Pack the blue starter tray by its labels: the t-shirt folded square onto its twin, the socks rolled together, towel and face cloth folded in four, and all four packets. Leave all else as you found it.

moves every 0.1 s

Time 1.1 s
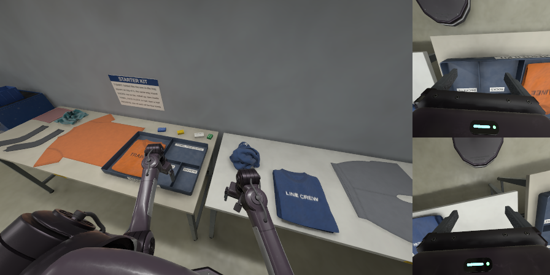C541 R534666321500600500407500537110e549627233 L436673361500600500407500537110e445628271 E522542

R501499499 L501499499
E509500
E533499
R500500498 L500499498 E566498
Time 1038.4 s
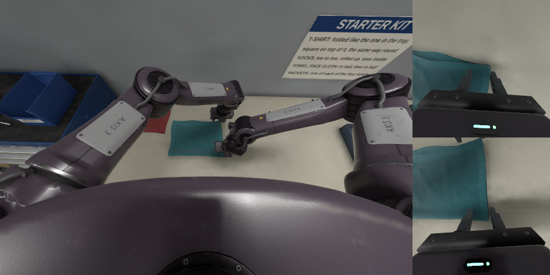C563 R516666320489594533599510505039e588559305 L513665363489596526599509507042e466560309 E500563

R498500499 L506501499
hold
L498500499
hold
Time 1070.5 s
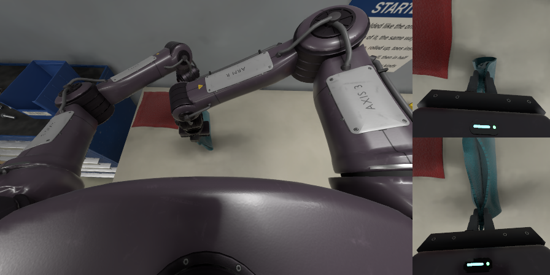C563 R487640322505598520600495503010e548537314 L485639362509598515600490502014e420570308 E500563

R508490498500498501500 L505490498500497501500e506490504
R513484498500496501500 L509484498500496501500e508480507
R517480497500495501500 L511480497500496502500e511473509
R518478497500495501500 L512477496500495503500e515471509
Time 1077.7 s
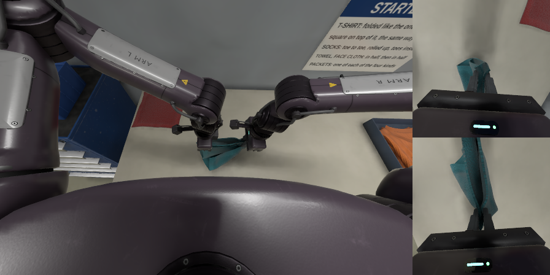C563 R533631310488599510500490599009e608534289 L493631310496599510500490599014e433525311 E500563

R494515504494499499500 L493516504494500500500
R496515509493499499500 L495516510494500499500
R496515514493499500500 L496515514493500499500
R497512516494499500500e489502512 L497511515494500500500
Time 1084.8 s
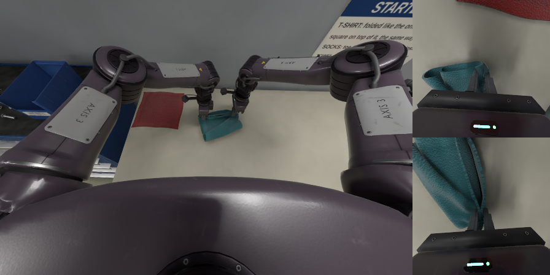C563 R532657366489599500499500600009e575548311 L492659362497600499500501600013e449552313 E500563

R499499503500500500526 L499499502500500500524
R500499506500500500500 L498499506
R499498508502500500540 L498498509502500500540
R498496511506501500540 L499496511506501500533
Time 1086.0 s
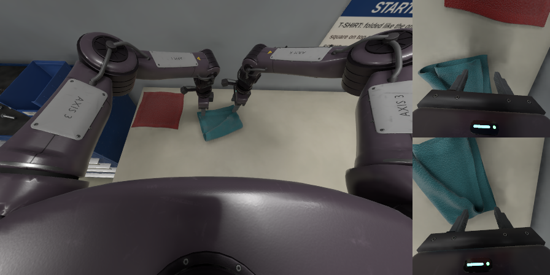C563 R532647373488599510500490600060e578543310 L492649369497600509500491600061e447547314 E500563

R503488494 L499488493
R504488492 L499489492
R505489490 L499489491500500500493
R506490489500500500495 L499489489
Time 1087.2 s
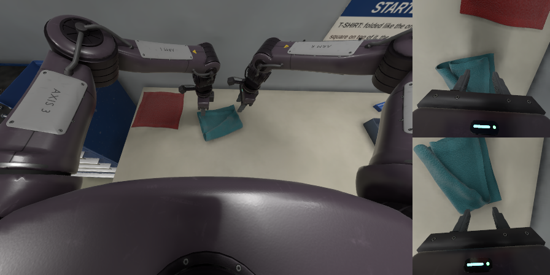C563 R537639366488599510500490599051e587537306 L492641362497600509500491600052e440540314 E500563

R494503500500498500500 L499503496500498499500
R489508503500496499494 L500507495500496499493
R484514505500494498500 L500512495500494498500
R481519506500492498492 L500517495500492498492
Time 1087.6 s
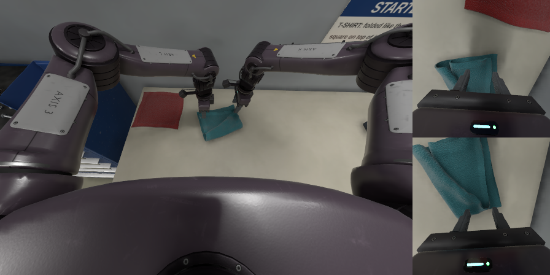C563 R533643368489599509495490599051e581539309 L492644361498600509495491599052e440543314 E500563

R483521505500492498500 L499520495499492498500
R488522503501492499500 L500521496499492498494
R494523500501494499500 L500523497500494498500
R498524499500497499497 L501523497500497499500e509515500
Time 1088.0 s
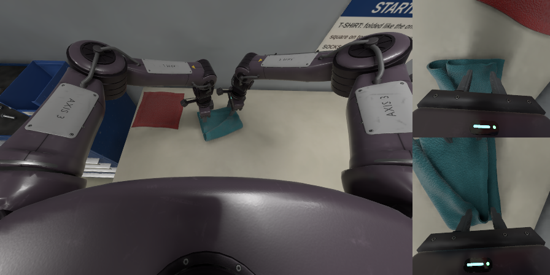C563 R528653370490599508483490598043e574545312 L493654359500600508483492598041e440550314 E500563

R500520499500499500500 L500520498
R500515499 L500514499
R500507498 L499508499
hold
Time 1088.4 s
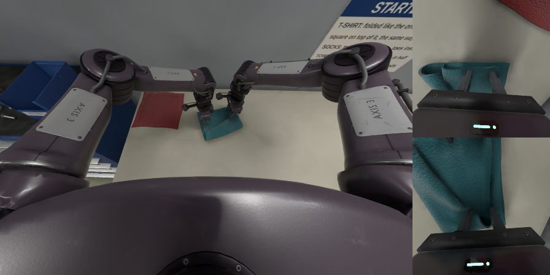C563 R528660370490599508482491598039e571550312 L493661359500600507482493598041e442554314 E500563

R499499499
hold
hold
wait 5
L500500499
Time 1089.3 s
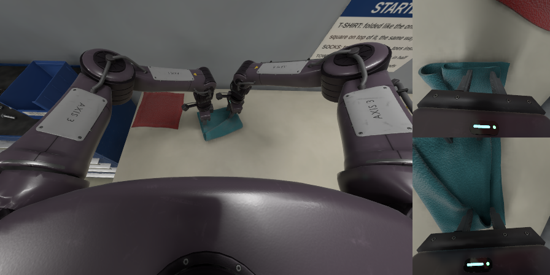C563 R528660370490599508482491598040e571550313 L493661360500600507482493598041e442554314 E500563

hold
R500500499 L499500499
L499500499
hold
R499500498
L499501499
R499501498500501500500
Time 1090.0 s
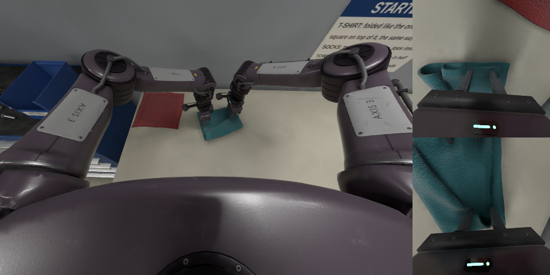C563 R528661370490599508482491598039e571550313 L493662360500600507482493598041e443554314 E500563

R499501497500502500500 L499500497500501500500
R499500495500502500500 L498499496500503500500
R499500493499502500500 L498500494500503500500
R498500491499503500500 L497501492500502500500
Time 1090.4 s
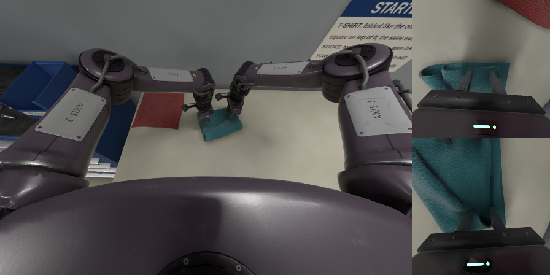C563 R527661368490599507486491599039e572550312 L492662358500600507486493599040e442554314 E500563

R497500488499503500500 L497500491500502500500
R497500486 L496500489499503500500
R497501485500502500500 L496501487499503500500
R497501483500503500500 L496501485500502500500
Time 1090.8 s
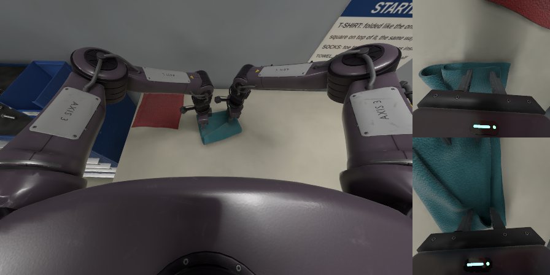C563 R526661364490599507489492599039e574550312 L491662355500600506489494599040e438553314 E500563

R496500481499503500500 L495501484500502501500
R496500479499503500500 L494501482499503501500
R495501477 L494501480499503500500
R495501474499502500500 L493501479500502500500
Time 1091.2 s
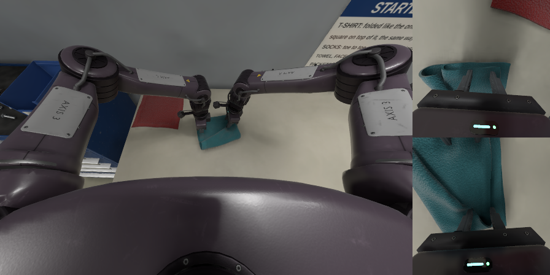C563 R524661354491599506493493599039e578549310 L489662347500600506493494600040e434552314 E500563

R494501472499503500500 L493502477500502500500
R494501471499503500500 L492502476499503500500
R494501469499502500500 L492501474499503501500
R494501466500502500500 L491502472499502501500
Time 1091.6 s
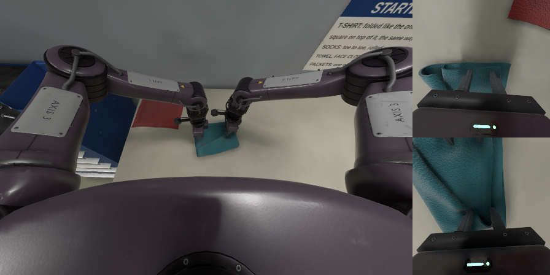C563 R522661342491599505496494600039e582549309 L486662337500600505497495600040e428552313 E500563

R493502464500503500500 L491502471499502500500
R493502467499502500500 L492502472500502500500
R495501473499502500500 L493502477500502500500
R497501482 L495502485
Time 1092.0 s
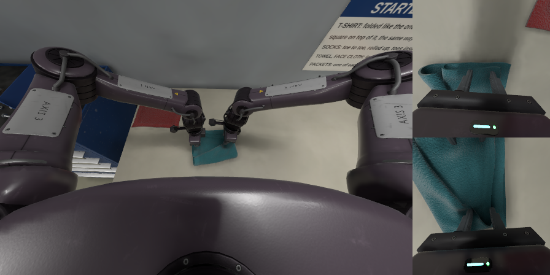C563 R520661330491599505500495600039e585550308 L484662327500600505500495600040e423552313 E500563

L497502493
hold
R500501498
hold
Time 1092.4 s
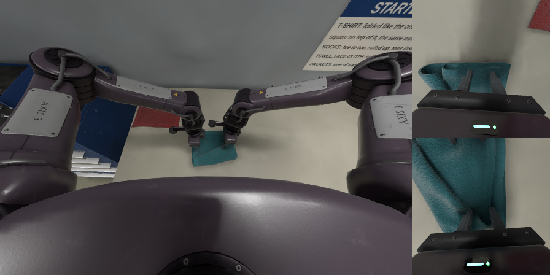C563 R519661329491599505500495600039e585550308 L483662326500600505500495600040e422552312 E500563

R500498498 L499500498
R500494499 L499497498
R500488500 L499493499
R500483501 L499489501
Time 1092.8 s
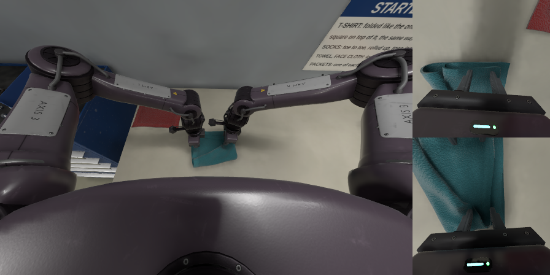C563 R520659328491599505500495600040e586549307 L483661326500600505500495600041e422551312 E500563

R499483502499500500500 L499488502499500500500
R500488503498499500500 L499490503498500500500
R500493506496499500500 L499491506496499500500
R500495508495499500500 L498492509495499499500
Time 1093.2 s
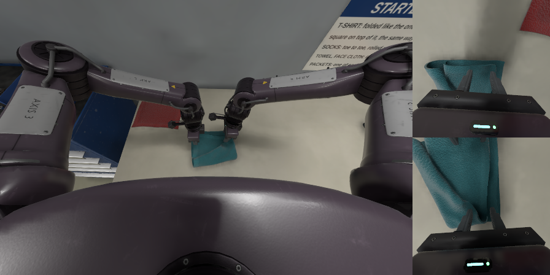C563 R519653331491600500499500600040e586546308 L483656328500600500499500600041e421549312 E500563

R501496511495499500500 L497493512495499499500
R502496513495499500500 L495494514495499499500
R502497515495499501500 L495494517495499499500
R502498517495498501500 L494495520495499499500e507497502
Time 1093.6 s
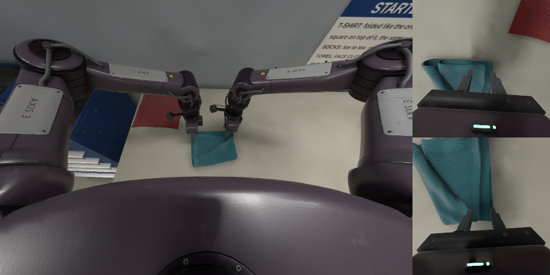C563 R520652337490599492497507600040e583545309 L481654336502600492498508600041e421548312 E500563

R503498517495498500500 L495496519496499499500e509497502
R502499514 L495498515497499500500
R501499509498500500500 L496499509498500500500
L498499503
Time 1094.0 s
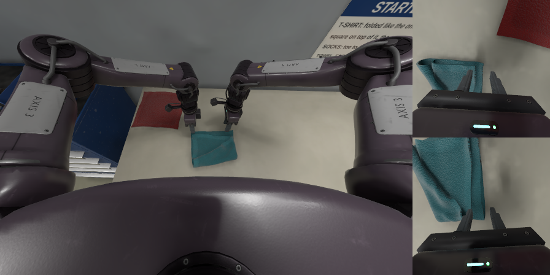C563 R521651343490599487496512599040e579545310 L479653341503599488497512599041e424547312 E500563

R500499499
hold
hold
R501502499 L500502501
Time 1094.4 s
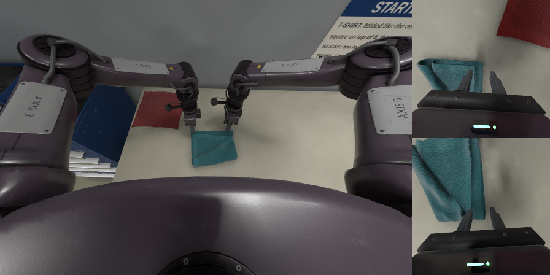C563 R521652343490599487496512599040e579546310 L479653342503599488497512599041e424547312 E500563

R503504499 L501505504
R504506498 L502507506
R504508498 L503508506
R503510498 L502509504
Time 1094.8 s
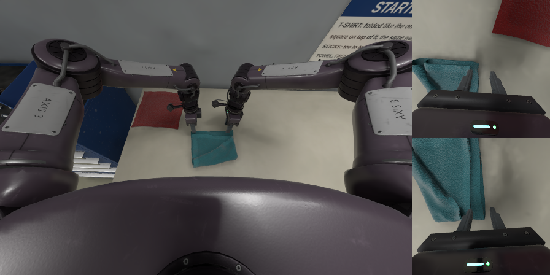C563 R523655343490599487496512599040e579547310 L480656344503599488497512599041e427549313 E500563

R502510498 L501510503
R501512498 L500512501
R500513499 L500513499
R500511499 L499510499
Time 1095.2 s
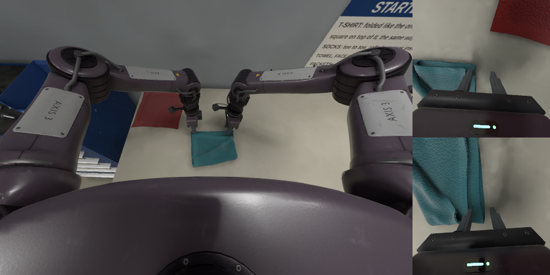C563 R523660343490599487496512599040e578550310 L480662345503599488497512599041e429552313 E500563

R499508499 L499507498
R499505498 L500504495
R500502497 L500501492
R500500495 L500499488
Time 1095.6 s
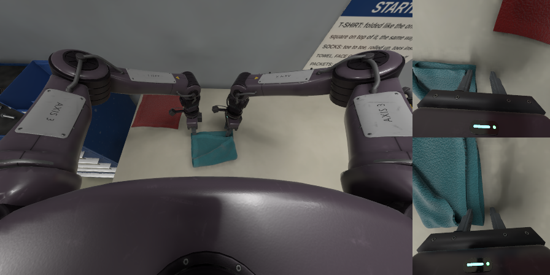C563 R523663342490599487496512599040e578552310 L480663343503599488497512599041e429553313 E500563

R500499493 L500499485
R500499494 L500500486
R500500496 L500500489
R500500497 L500499493
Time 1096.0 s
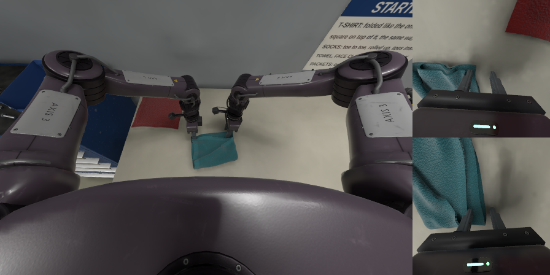C563 R523663340490599487496512599040e579552310 L480663338503599488497512599041e426554313 E500563

hold
R500499499
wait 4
L499498499
L499497498
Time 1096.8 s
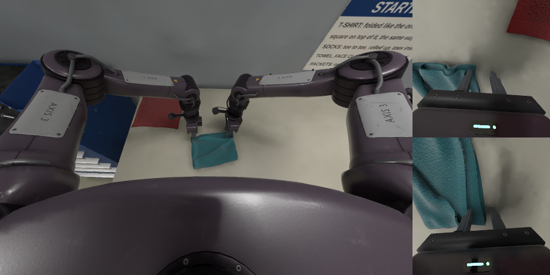C563 R523663340490599487496512599040e579552310 L480663338503599488497512599041e425553313 E500563

L500497498
L500497498
hold
hold
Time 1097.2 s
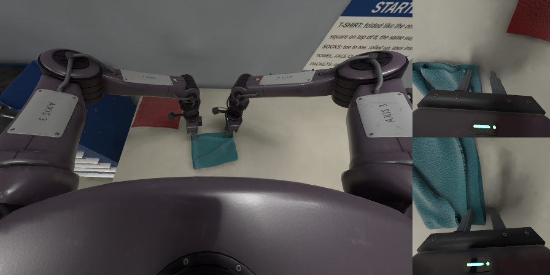C563 R523663340490599487496512599040e579552310 L480662338503599488497512599041e425553312 E500563

L500499498
hold
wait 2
L499499498
L499499497
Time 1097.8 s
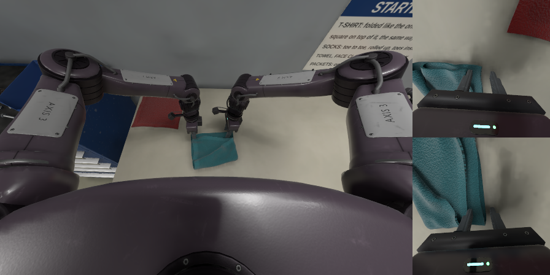C563 R523663340490599487496512599040e579552310 L480662337503599488497512599041e425553312 E500563

L500499496
L500500495
L500500496
L500500497
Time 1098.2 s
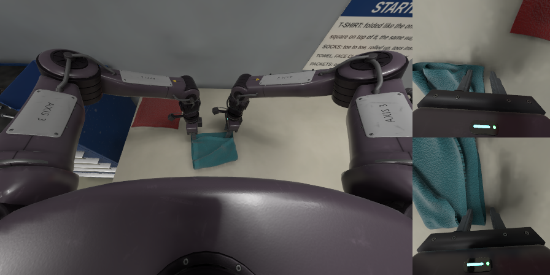C563 R523663340490599487496512599040e579552310 L480662336503599488497512599041e424553312 E500563

L500501498
L499502498
L499502499
hold
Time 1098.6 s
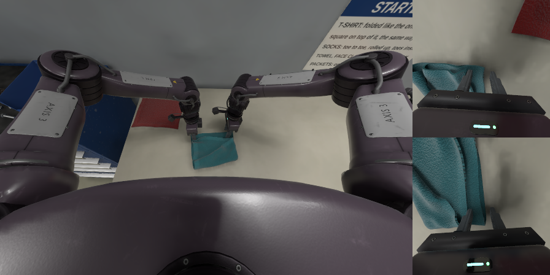C563 R523663340490599487496512599040e579552310 L480663336503599488497512599041e424553312 E500563

L500501499
L500500499
hold
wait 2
R500500499 L499500499
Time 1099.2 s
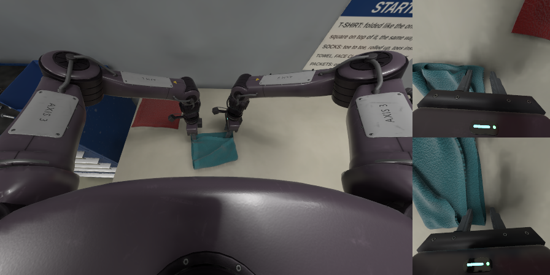C563 R523663340490599487496512599040e579552310 L480663336503599488497512599041e424554312 E500563

R500501499 L500502499
R500502499 L500502499
R500502499 L500502499
R500502499
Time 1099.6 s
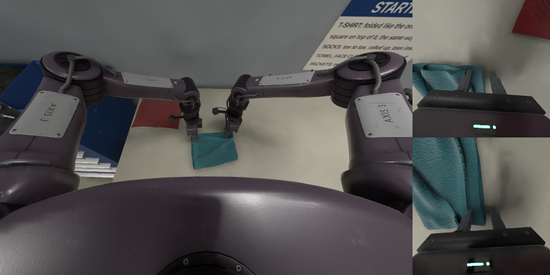C563 R523664340490599487496512599040e579552310 L480664336503599488497512599041e425554312 E500563

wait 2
L500502499
hold
R500501499500500500493 L500501498500500500493
R500501497 L500501497
R500501496501500499492 L500501496500500500492
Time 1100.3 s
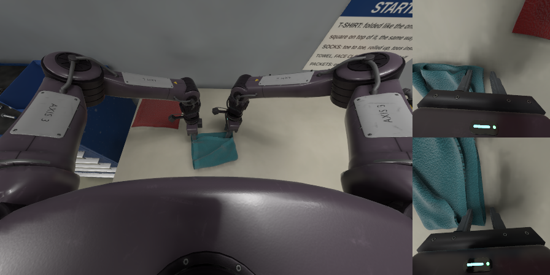C563 R523664340490599487496512599040e579552311 L481664336503599488497512599039e425554313 E500563

R500501495 L500501495
R500501494500500500500 L499501495500500500492
R500501496500500501492 L499501494
R500501495 L499501495501500500492
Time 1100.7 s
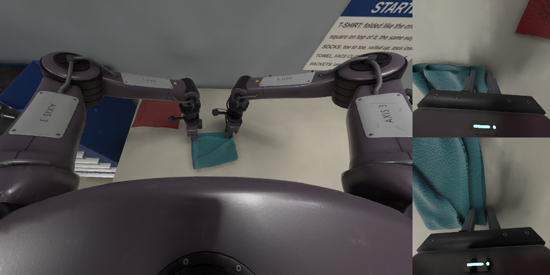C563 R523664339490599488496512599025e579552310 L480664335503599488497513599025e424554313 E500563

R500502495500500500492 L500502495
R500502495 L500502495500500500492
R500502495500500500492 L500502493
R500502494 L499502493500500500495
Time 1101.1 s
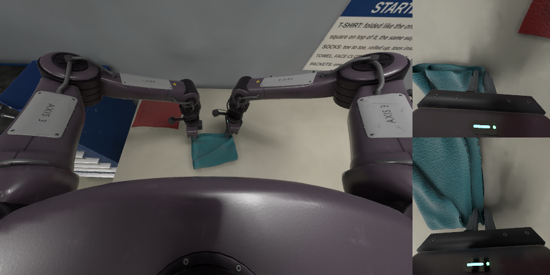C563 R523663338490599488496512599012e580552310 L481664333503599488497512599012e423554312 E500563

R500501495500500500496
L499503496499500500497
R500502498500500499497 L499503497
hold
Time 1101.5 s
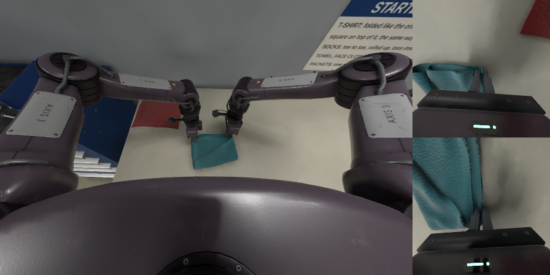C563 R523663337490599488496512599005e580552310 L481663333503599488497512599007e423554312 E500563

hold
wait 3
R500499497 L500500497501500500500
R500495497 L500497497
R500491497501500500500 L499493497501500500500
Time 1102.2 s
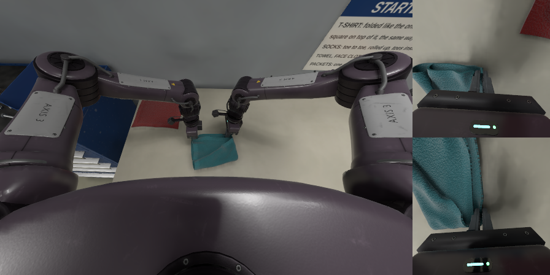C563 R523662337490599488496512599005e581551310 L481662332503599489497512599006e422554312 E500563

R501488496502500500500 L499489498502500500490
R501486496502500500500 L500486498502500500500
R500486496502500500500 L500485497502500500500
R500486497502500500500 L499486498
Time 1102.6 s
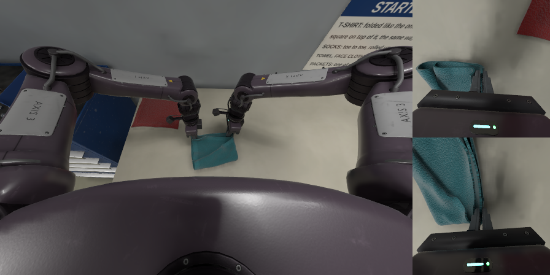C563 R524657335490599491496509600005e584548308 L481657331503600491497509600004e420550311 E500563

R500486497 L499486499502500500500
R499486498501500500500 L500486498
R500486497502500500500 L500487499502500500500
R500489497 L500489499
